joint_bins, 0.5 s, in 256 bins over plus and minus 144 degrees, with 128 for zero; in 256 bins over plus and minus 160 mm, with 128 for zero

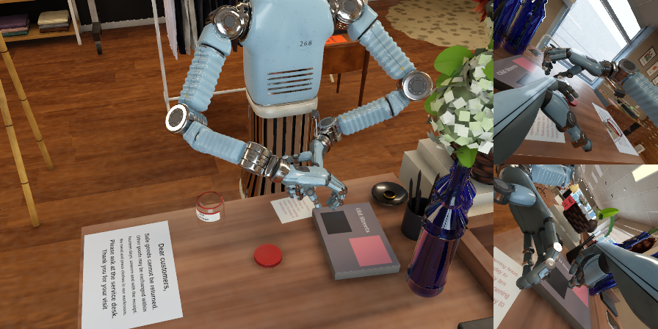R joints 30 36 -29 92 87 -59 -68, 493 -27 101, 25 12 -96, 5 99 14, 15, tips 16 74 127, 25 105 127, 6 107 127, -12 106 122, -28 109 106. L joints 39 42 -98 115 -65 -52 -167, 350 -88 102, -6 -98 -19, -100 6 1, 108, tips 17 -26 127, 25 -152 127, 7 -153 127, -11 -153 122, -27 -154 104. Torso joints 612. Camera 1380 -442 988, -77 18 -62, 24 97 -2

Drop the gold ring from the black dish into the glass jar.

128 125 126 130 125 130 129 36 128 128 128 128 128 128 128 128 128 128 128 128 128 128 128 124 133 127 132 124 125 128 255 128 128 128 128 128 128 128 128 128 128 128 128 128 128 128 128
